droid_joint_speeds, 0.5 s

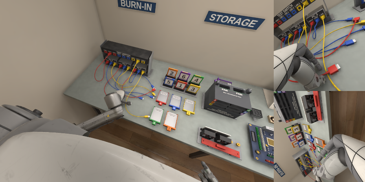R joints -62 18 4 143 95 -39 74, 229 -224 199, 62 71 32, 49 -4 -87, 9, tips 16 33 135, 16 68 135, 7 47 80, -11 44 71. L joints -5 32 -35 114 -9 -69 66, 469 275 14, 2 -5 -100, -95 -33 0, 7, tips 16 -33 134, 17 -67 135, 7 -46 79, -11 -43 70. Torso joints 902. Base. Head 22 55. Camera 117 27 746, 53 22 -82, 38 -93 0

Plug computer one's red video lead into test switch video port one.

[0.00, 0.00, 0.00, 0.00, 0.00, 0.00, 0.00, 0.92, 0.000, 0.000, 0.000, 0.000, 0.000, 0.000, 0.000, 0.000, 0.000, 0.000, 0.000, 0.000, 0.00, 0.00, 0.00, 0.02, 0.01, -0.02, -0.01, 0.86, 0.000, 0.000, 0.000, 0.000, 0.000, 0.000, 0.000, -0.001, -0.001, 0.000, 0.000, 0.000, 0.000, 0.000, 0.000, 0.000, 0.00, 0.00]
